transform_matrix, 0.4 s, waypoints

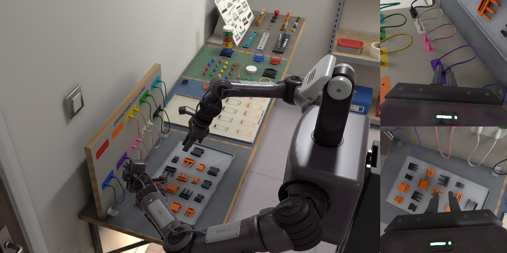R 559 -278 133, 41 19 -89, 41 -91 -1, 24. L 713 -96 131, 66 -67 -35, -1 46 -89, 10. Base. Camera 67 931 1276, 28 -73 -63, -93 -36 0
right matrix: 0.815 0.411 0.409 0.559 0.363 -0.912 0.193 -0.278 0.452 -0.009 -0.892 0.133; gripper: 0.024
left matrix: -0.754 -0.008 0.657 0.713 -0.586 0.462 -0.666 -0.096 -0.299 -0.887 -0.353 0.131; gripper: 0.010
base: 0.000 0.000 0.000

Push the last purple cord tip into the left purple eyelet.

right matrix: 0.815 0.411 0.408 0.559 0.363 -0.912 0.193 -0.278 0.452 -0.009 -0.892 0.133
left matrix: -0.756 -0.005 0.654 0.718 -0.581 0.465 -0.668 -0.096 -0.301 -0.885 -0.355 0.131; gripper: 0.000
